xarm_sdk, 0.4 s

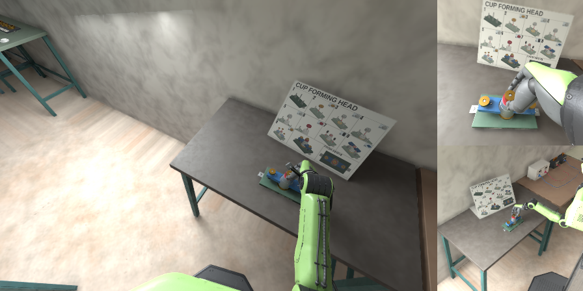R 563 -162 110, 22 35 -91, 84 -54 0, 12, tips 7 29 123, 15 67 126, 6 45 63, -10 43 55. Base. Camera 123 19 767, 60 15 -78, 25 -97 0
arm.set_servo_cartesian([562.6, -161.9, 109.9, -179.8, -24.8, 57.3])
arm.set_gripper_position(109)
arm.move_thumb(7.0, 28.7, 122.9)
arm.move_index(15.3, 67.3, 125.6)
arm.move_middle(6.1, 44.6, 63.0)
arm.move_ring(-9.9, 42.8, 55.4)
base.move(0.0, 0.0, 0.0)

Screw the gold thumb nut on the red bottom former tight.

arm.set_servo_cartesian([562.9, -163.7, 108.8, -179.8, -24.8, 57.0])
arm.set_gripper_position(227)
arm.move_thumb(14.3, 18.8, 124.0)
arm.move_index(15.3, 74.4, 125.1)
arm.move_middle(6.1, 44.5, 69.3)
arm.move_ring(-9.9, 41.7, 61.2)
